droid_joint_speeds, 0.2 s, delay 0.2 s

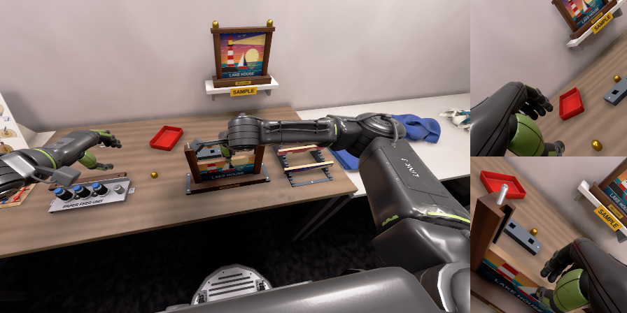R joints 84 30 -86 118 47 -87 81, 469 -39 149, 5 2 -100, 99 12 6, 14, tips 15 31 124, 21 60 126, 5 59 125, -13 58 123, -28 58 109. L joints 86 89 -84 134 49 -42 50, 458 292 223, 41 -10 -91, -88 21 -42, 49, tips 14 -15 124, 20 -78 126, 4 -79 125, -12 -79 122, -28 -81 109. Torso joints 438. Base. Camera 101 -11 556, 66 -10 -74, -15 -99 0

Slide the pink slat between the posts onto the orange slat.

[0.35, 0.16, 0.35, 0.00, 0.43, -0.23, -0.25, 0.78, 0.000, 0.000, 0.000, 0.000, 0.000, 0.000, 0.000, 0.000, 0.000, 0.005, 0.001, 0.001, 0.000, 0.007, 0.000, 0.00, -0.01, 0.00, 0.00, -0.01, -0.01, 0.01, 0.49, 0.000, 0.000, 0.000, 0.000, 0.000, 0.000, 0.000, 0.000, 0.000, 0.000, 0.000, 0.000, 0.000, 0.000, 0.000, 0.000, 0.000, 0.000, 0.00]
